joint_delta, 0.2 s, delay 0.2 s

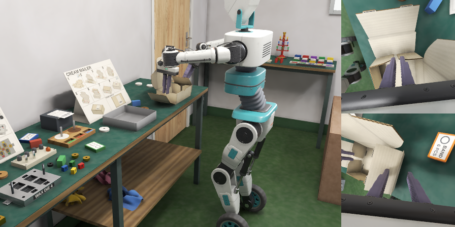R joints 81 55 -92 105 -86 50 40, 503 -132 92, 22 51 -83, 16 -86 -49, 50. L joints 84 31 -89 93 80 -86 -26, 502 126 76, 9 1 -100, 100 2 9, 13. Torso joints 372. Base. Camera -543 1942 696, 46 -82 -34, -87 -49 1

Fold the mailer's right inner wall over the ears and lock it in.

R540383444503381526671499 L493499496493501505495501 T499 B500500500
